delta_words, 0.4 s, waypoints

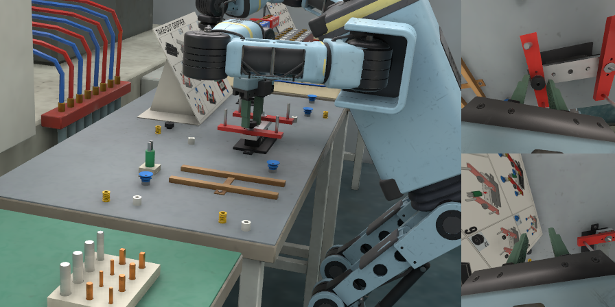R -38 447 1984, 0 100 0, 97 0 -26, 42. L 83 498 1712, 0 100 0, 64 0 77, 36. Base. Camera 581, 2 32 95, 100 -6 0

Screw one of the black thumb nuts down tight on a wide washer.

R right 0 L right 0 ccw 51 B500500500
